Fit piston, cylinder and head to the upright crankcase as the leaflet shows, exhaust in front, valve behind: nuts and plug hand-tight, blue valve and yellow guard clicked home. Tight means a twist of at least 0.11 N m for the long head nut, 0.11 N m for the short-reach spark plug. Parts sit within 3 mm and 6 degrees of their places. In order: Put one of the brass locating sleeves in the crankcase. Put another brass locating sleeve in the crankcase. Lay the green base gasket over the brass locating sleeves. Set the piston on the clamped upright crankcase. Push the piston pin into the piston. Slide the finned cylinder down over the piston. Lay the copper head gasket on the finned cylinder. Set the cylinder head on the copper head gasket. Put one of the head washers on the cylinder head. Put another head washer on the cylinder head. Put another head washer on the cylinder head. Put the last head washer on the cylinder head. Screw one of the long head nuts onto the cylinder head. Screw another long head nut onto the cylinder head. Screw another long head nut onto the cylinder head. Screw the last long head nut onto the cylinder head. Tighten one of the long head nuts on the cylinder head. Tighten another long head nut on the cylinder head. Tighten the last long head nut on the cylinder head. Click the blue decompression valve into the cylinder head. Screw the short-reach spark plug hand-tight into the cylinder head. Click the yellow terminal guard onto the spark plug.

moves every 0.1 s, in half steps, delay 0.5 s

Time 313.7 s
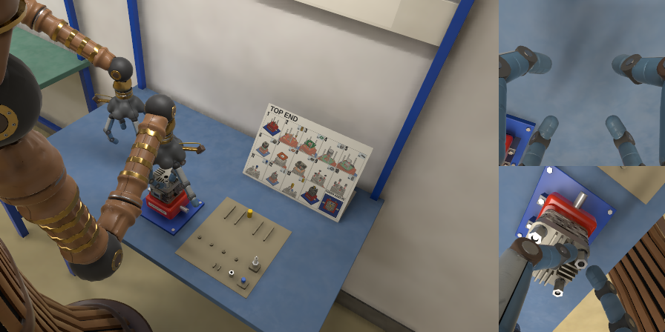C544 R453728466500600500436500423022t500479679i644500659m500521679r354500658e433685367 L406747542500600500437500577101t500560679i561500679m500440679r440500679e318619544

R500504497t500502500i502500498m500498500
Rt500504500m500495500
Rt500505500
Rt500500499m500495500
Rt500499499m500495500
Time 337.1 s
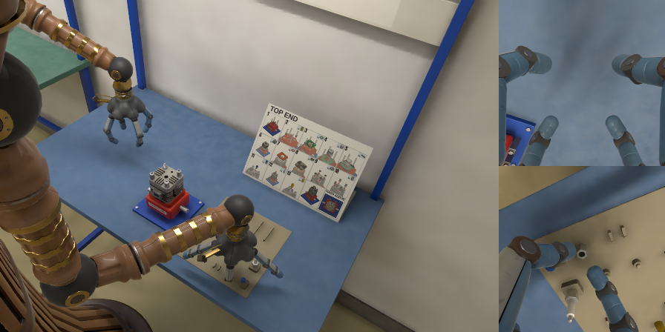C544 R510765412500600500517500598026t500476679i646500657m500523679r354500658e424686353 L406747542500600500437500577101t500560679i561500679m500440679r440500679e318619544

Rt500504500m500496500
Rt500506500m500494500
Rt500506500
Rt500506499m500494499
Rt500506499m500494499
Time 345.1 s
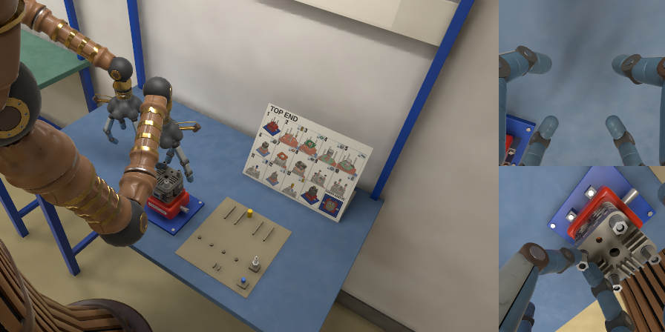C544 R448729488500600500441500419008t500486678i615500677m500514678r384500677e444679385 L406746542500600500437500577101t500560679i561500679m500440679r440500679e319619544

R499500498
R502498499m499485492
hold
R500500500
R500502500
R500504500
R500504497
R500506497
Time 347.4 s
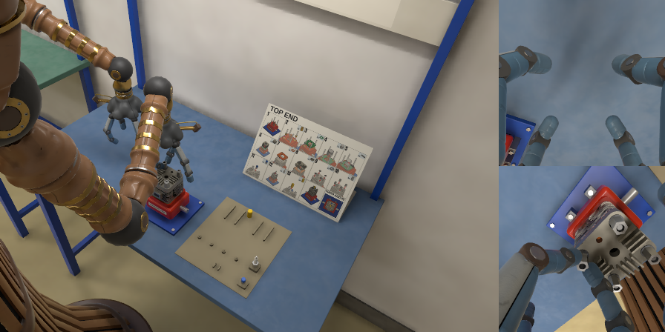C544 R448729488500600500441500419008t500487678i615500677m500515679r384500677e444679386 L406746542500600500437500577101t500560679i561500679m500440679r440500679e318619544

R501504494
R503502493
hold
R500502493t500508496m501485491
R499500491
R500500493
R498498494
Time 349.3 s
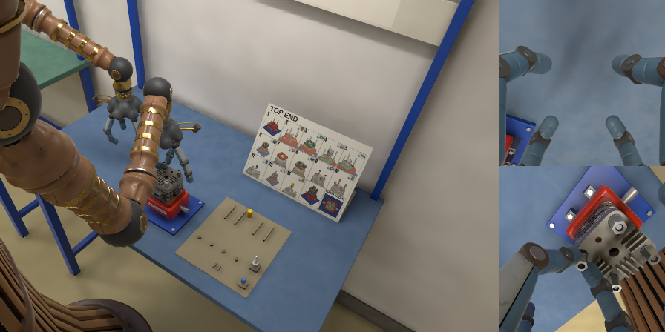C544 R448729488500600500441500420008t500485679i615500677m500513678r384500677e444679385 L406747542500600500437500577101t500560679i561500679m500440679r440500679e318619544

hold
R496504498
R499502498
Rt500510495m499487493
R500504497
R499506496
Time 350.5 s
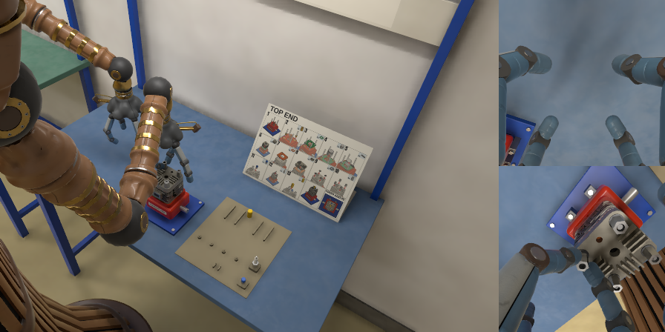C544 R448729488500600500441500419008t500486679i615500677m501514678r384500677e444679386 L406746542500600500437500577101t500560679i561500679m500440679r440500679e318619544

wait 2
R500504497
R502502499
R500502497
hold
R499504496t500508495m498485492
R499506496
hold
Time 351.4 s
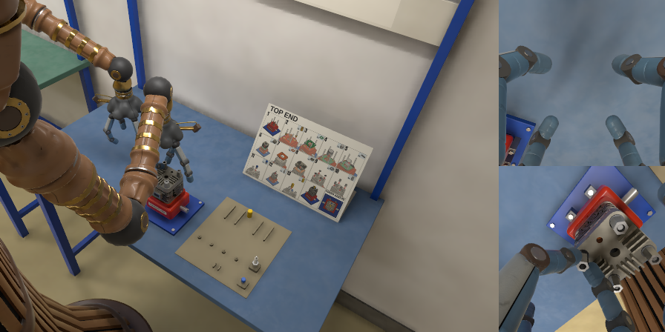C544 R448729488500600499441500419008t500486678i615500677m501514678r384500677e444679386 L406747542500600500437500577101t500560679i561500679m500440679r440500679e318619544

R502502499
R503500498
R502502496
R501502494m500487492
R499504496m501487492
Rt500507496
R500504497
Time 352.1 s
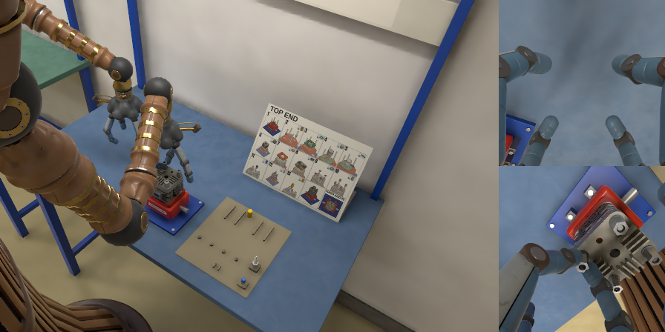C544 R448729488500600499441500419006t500487677i615500677m500513678r384500677e444679386 L406747542500600500437500577101t500560679i561500679m500440679r440500679e318619544

hold
R499504496
R499504496502500499500
R498504494503500498500
hold
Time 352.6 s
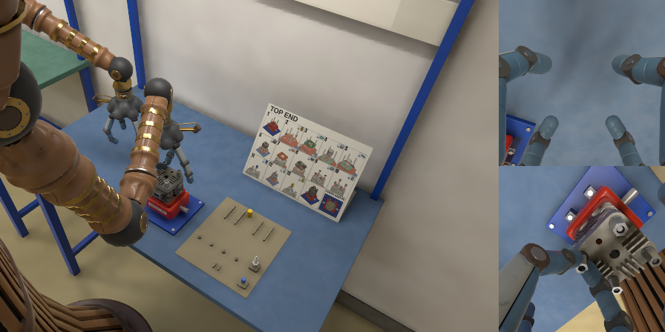C544 R448730488500600499441500419003t500489677i615500677m500511677r384500677e444679385 L406747542500600500437500577101t500560679i561500679m500440679r440500679e318619544

R499504496503498500500
R499504498504498499500m500489494
R499504498503500498500
hold
hold
hold
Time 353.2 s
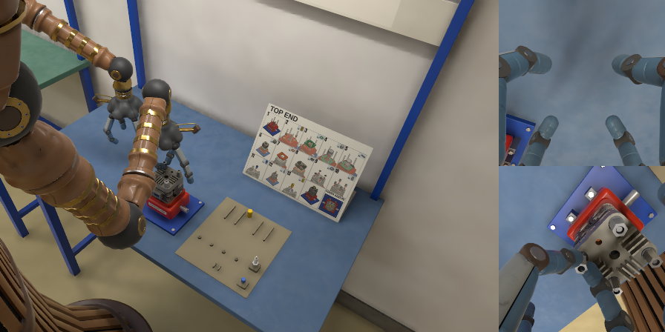C544 R448730488501600502441502420003t500489677i615500677m500511676r384500677e443680384 L406747542500600500437500577101t500560679i561500679m500440679r440500679e318619544

hold
R501504494
Rm499487493
R499502496
R500500497
hold
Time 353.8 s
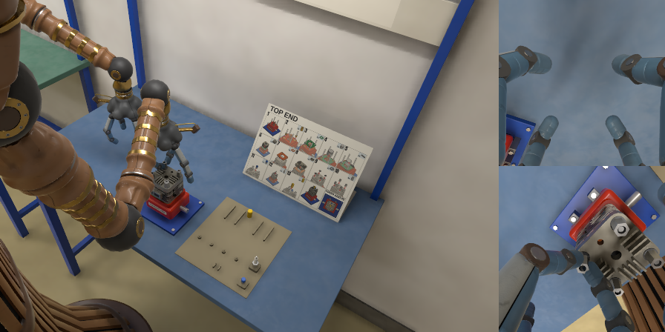C544 R448730488502600504441504419003t500489676i615500677m501512677r384500677e442680383 L406747542500600500437500577101t500560679i561500679m500440679r440500679e319619544

R497496500
hold
R500500500
R500502500
R500504500
hold
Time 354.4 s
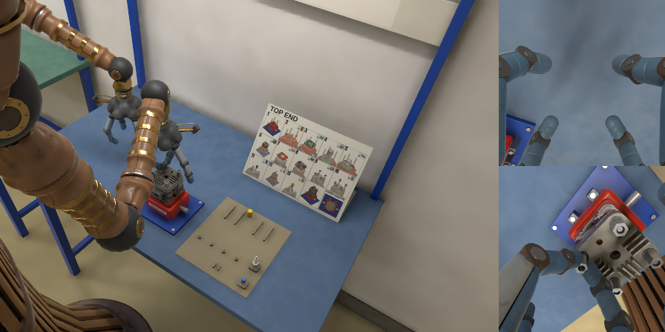C544 R448730488502600504441504419003t500489677i615500677m501511677r384500677e442681383 L406747542500600500437500577101t500560679i561500679m500440679r440500679e318619544

R500504497
R500502497
R502500499
R503500498
R505498496
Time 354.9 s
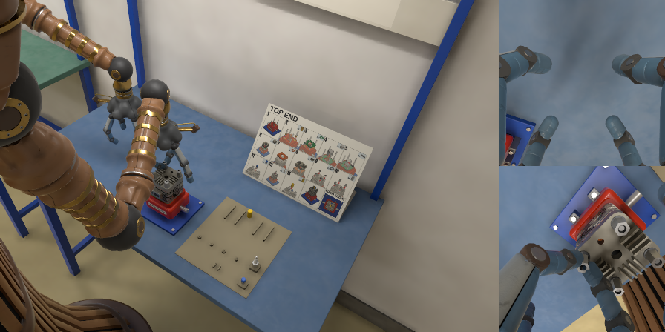C544 R448730488502600504441504419003t500489676i615500677m501513677r384500677e442680383 L406746542500600500437500577101t500560679i561500679m500440679r440500679e318619544

R502498496
R499502498
R499504498
R499506498
R498508497
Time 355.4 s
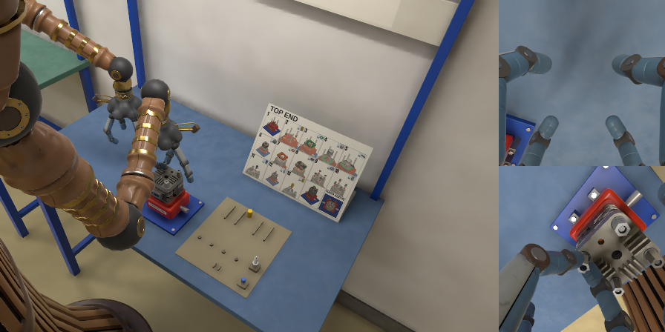C544 R448730488502600503441504419003t500490676i615500677m500513678r384500677e442680383 L406747542500600500437500577101t500560679i561500679m500440679r440500679e319619544

hold
R501504494
R503502493
R501502494
R498500494
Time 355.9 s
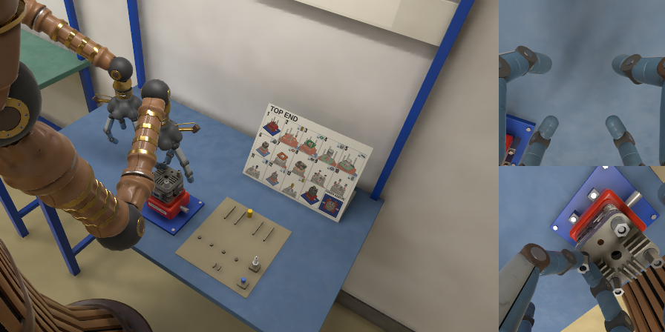C544 R448730488502600504441504419003t500490676i615500677m500513678r384500677e442680383 L406746542500600500437500577101t500560679i561500679m500440679r440500679e319619544

R498498494
Rm500489494
R498496497t500507496
R496498498m500489493
R496500498
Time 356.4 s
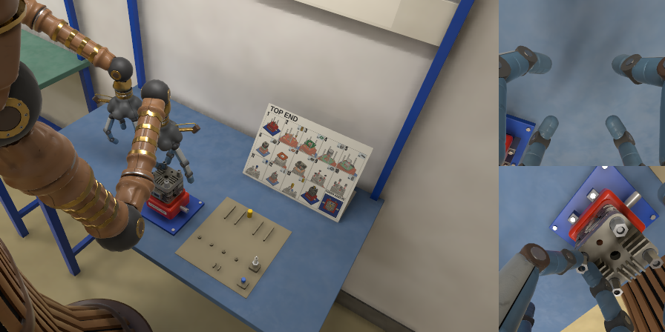C544 R448730488502600504441504419003t500489676i615500677m500512677r384500677e442681383 L406747542500600500437500577101t500560679i561500679m500440679r440500679e319619544

R498502497
R498504497
R498506497
R500506497
hold
Rm500489494
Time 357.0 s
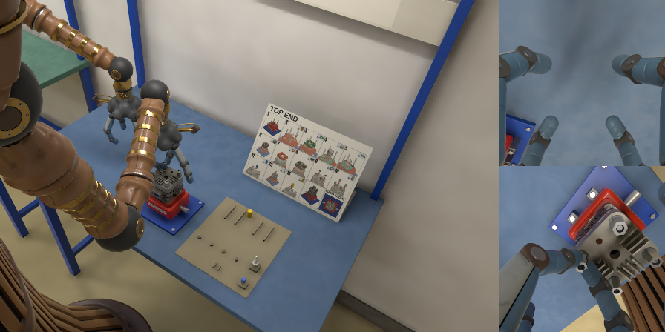C544 R448730488502600504441504419003t500488677i615500677m500511677r384500677e442681383 L406746542500600500437500577101t500560679i561500679m500440679r440500679e318619544

hold
hold
R499504496502500499500
hold
R499504496502500499500
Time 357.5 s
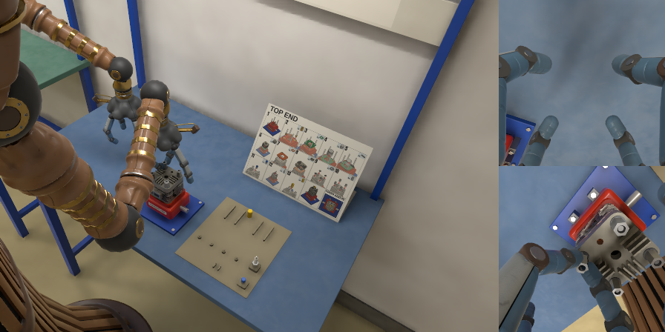C544 R448730488502600504441505419003t500488676i615500677m500511676r384500677e442680383 L406746542500600500437500577101t500560679i561500679m500440679r440500679e318619544

hold
R499504498
R497502500
R496500501
R497500500
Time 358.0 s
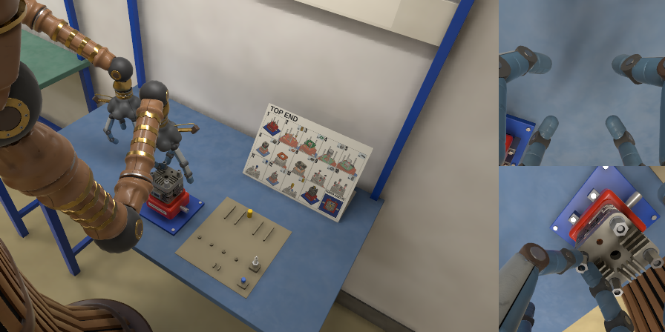C544 R448730488503600505441506419003t500488677i615500677m500511677r384500677e441681382 L406747542500600500437500577101t500560679i561500679m500440679r440500679e318619544

R500498500
R500498500
hold
R500500497t500506497
R500504497
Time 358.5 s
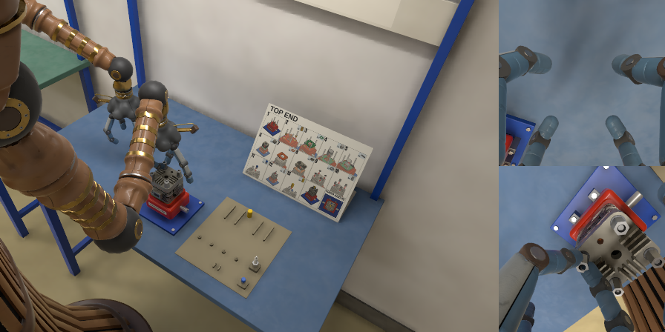C544 R447730488504600505441506419003t500488677i615500677m500511676r384500677e441681382 L406747542500600500437500577101t500560679i561500679m500440679r440500679e318619544

hold
R500506497
hold
R500504497t500507496
hold
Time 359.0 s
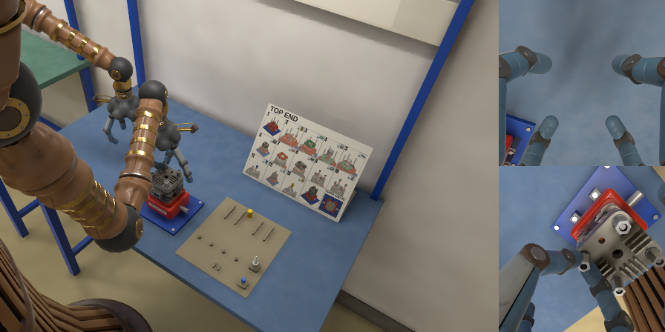C544 R447730488504600505441506419003t500489677i615500677m500511677r384500677e441681382 L406746542500600500437500577101t500560679i561500679m500440679r440500679e318619544

R502500496
R502502496
R502502496503500500500
R502502496m504492496
R502502496500500500500m504493496
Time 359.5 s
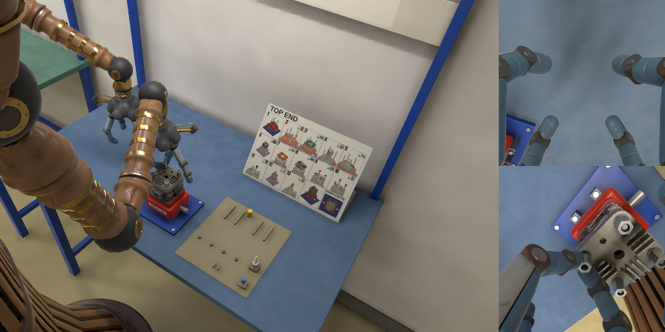C544 R447731489503600505441506419000t500490676i615500677m497509676r384500677e441681382 L405747542500600500437500577101t500560679i561500679m500440679r440500679e318619544

R502504496m504493496
R500504497
hold
hold
R502502496
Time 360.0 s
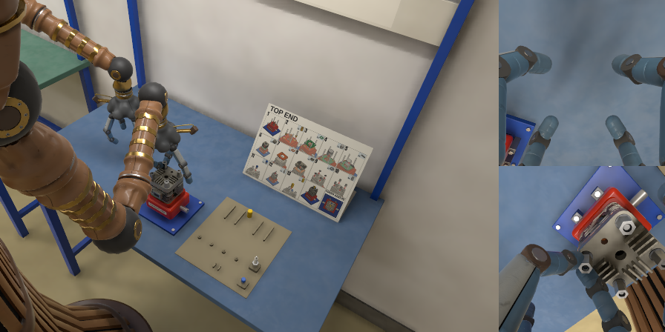C544 R447731489503600506441507419000t500491676i615500677m496507675r384500677e441681382 L406746542500600500437500577101t500560679i561500679m500440679r440500679e318619544

R502504496501500502500
R502504496
R502504496
R502504496499500498500
hold
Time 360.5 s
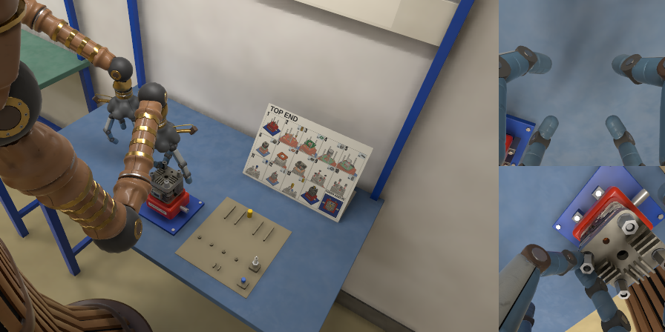C544 R446732489503600506442507419000t500491676i615500677m496505674r385500677e441681382 L406747542500600500437500577101t500560679i561500679m500440679r440500679e319619544

R503504498
R500504497500502500500
R500502497501502502500
Rt500501500
R502504499
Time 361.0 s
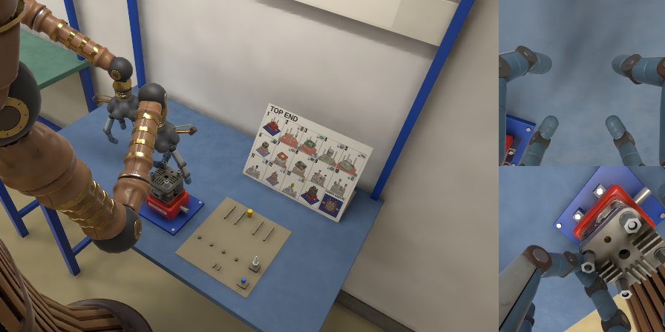C544 R445732489502600506442506419000t500494674i615500677m498502672r385500677e441681382 L406747542500600500437500577101t500560679i561500679m500440679r440500679e319619544

R500504500502500499500
Rm501498500
R500504497500500500500
R500502497m501496498
R500502497498502501500t500504498
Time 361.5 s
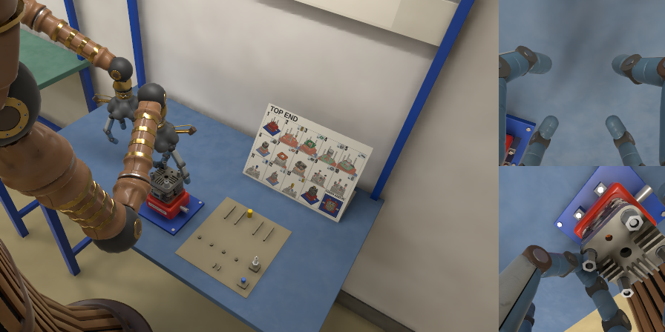C544 R445732490502600507441506419000t500494674i615500677m499503672r385500677e441681382 L406747542500600500437500577101t500560679i561500679m500440679r440500679e319619544

R500498497500500500500
Rm501495497
hold
hold
hold
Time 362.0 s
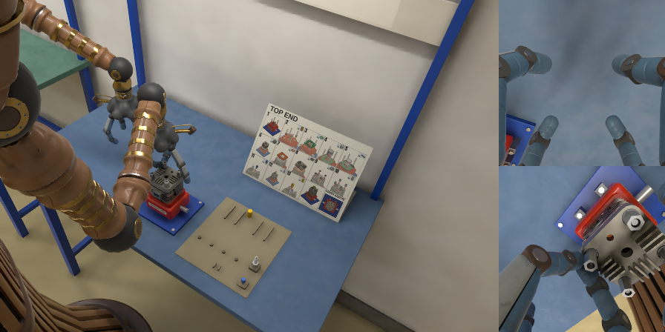C544 R445732490502600507441507419000t500491676i615500677m499505674r385500677e441681382 L406747542500600500437500577101t500560679i561500679m500440679r440500679e319619544

Rt500498502i531500481m501506505r469500480
Rt500501502m501504505
R499500496m501503504
Rt500505500m500499502
Rt500502499m500499500r498500498
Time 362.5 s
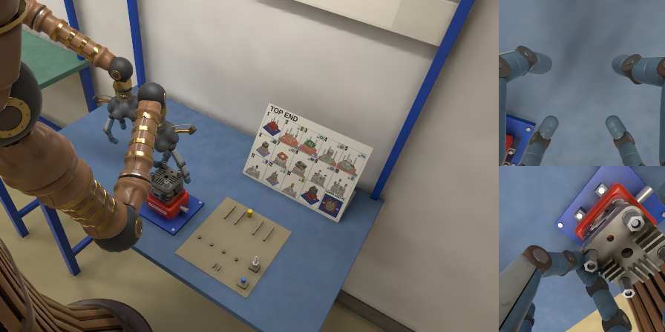C544 R445732490502600506441507419000t500491676i615500677m499505674r385500677e441681383 L406746542500600500437500577101t500560679i561500679m500440679r440500679e318619544

Rt500506496i498500501m500493496r503500503
Rt500511494i494500505m500486492r507500506
Rt500512494i492500506m501485492r508500506
Ri492500506m501488493r508500506
Ri492500506r508500506
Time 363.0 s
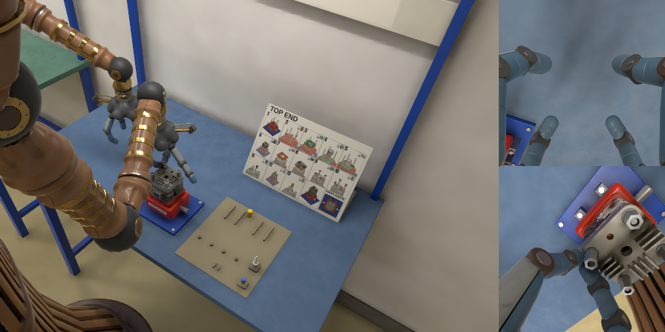C544 R445731490502600507441507420000t500490679i645500659m500509678r355500658e441681383 L406746542500600500437500577101t500560679i561500679m500440679r440500679e319619544

Ri492500505r508500505
Ri492500505r508500505
Ri492500505r508500505
Ri492500505r508500505
Ri492500505r509500505
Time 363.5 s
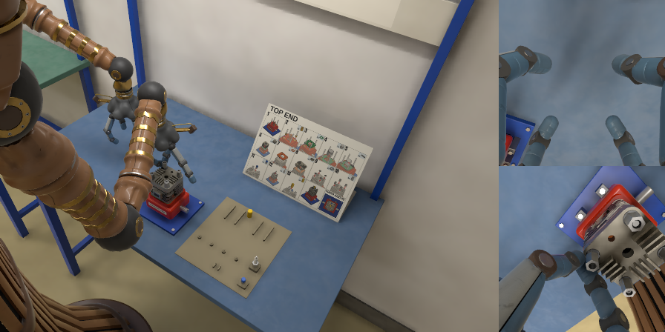C544 R445731491502600507441507419000t500492679i638500664m499504676r363500664e441681383 L406747542500600500437500577101t500560679i561500679m500440679r440500679e319619544

Rt500512493i491500504r509500504
R503498493501514502500i492500504r507500504
R507492490501540502500
R512488489501566504500
R515488487501586504500
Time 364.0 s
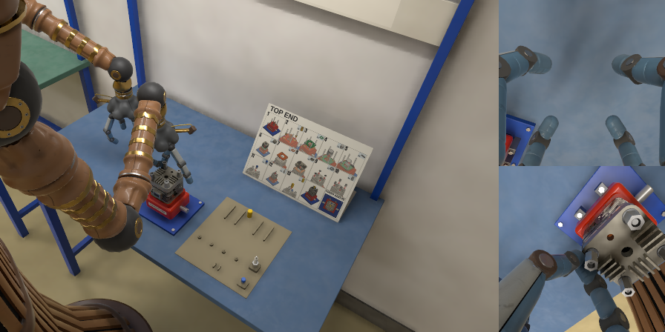C544 R445732490502600506441506419000t500492679i627500671m499502675r373500671e441681383 L406747542500600500437500577101t500560679i561500679m500440679r440500679e318619544

R514488485501596504500
R511488482500598507500
R506490481500598507500
R499494481500596507500
R493494483500594507500
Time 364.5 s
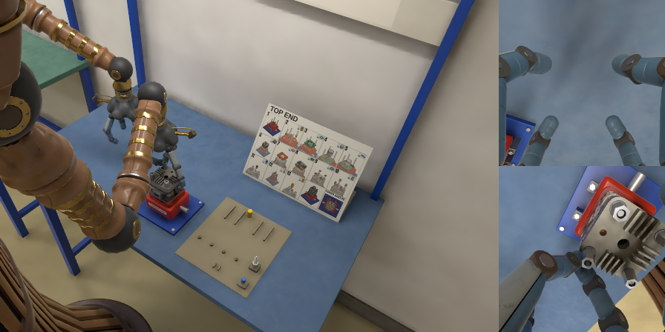C544 R445731490502600507421506439000t500493679i616500677m497501674r383500677e440681382 L405747542500600500437500577101t500560679i561500679m500440679r440500679e318619544

R489494485500594507500
R486496488500594507500
R486498491500594507500
R484498495500594507500
R482498496501594509500
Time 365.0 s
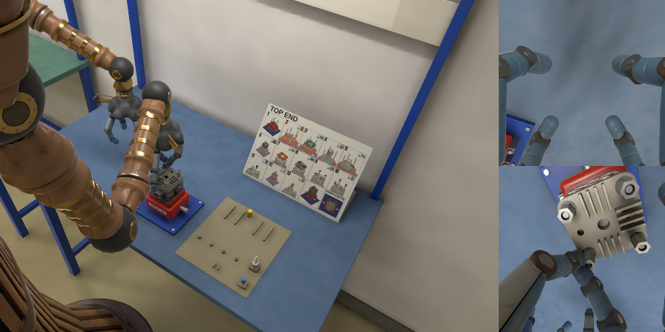C544 R449730490502600508401501517000t500492679i616500677m494501674r384500677e438682381 L406747542500600500437500577101t500560679i561500679m500440679r440500679e318619545

R483498497503592508500
R483496500503592508500
R484496505503592508500
R485498506504592509500
R486498508504594509500
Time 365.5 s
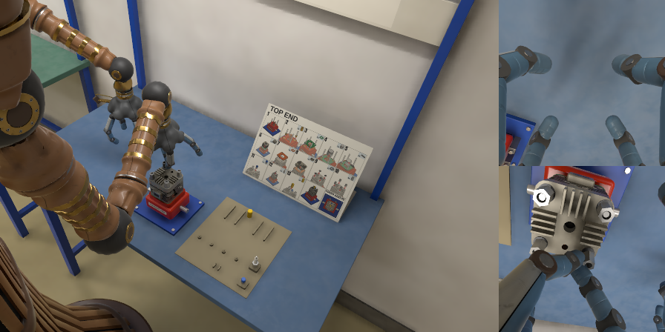C544 R450729488503600507461495592000t500492679i616500677m493499674r384500677e436682381 L406746542500600500437500577101t500560679i561500679m500440679r440500679e318619544

R490498510505594506500
R493498510505594506500
R497498510505594506500
R502498506505594506500m510499500
R505498504505594506500
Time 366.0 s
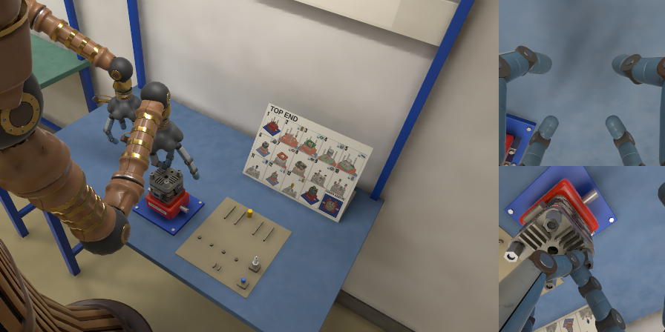C544 R449729486503600506548494588000t500492679i616500677m493499673r384500677e434682382 L406746542500600500437500577101t500560679i561500679m500440679r440500679e318619544

R507498503503596508500
R507498500503596508500
R508498497504594505500
R506496495504594505500
R506498495502590506500
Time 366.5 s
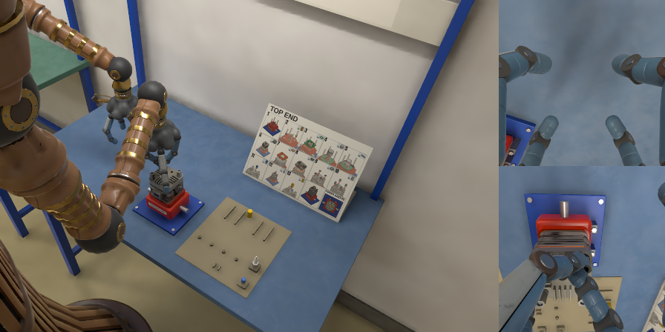C544 R446729488502600506598497517000t500494678i616500677m491492668r384500677e432682382 L405747542500600500437500577101t500560679i561500679m500440679r440500679e318619544

R508498494501576504500
R507498493501556502500t500509495i501500500m508502502r499500499
R507498493500528500500t500502497i510500495m509509505r490500494
R506498491500508500500t500493499i523500486m509520508r483500490
Rt500486501i522500486m509527510r473500482
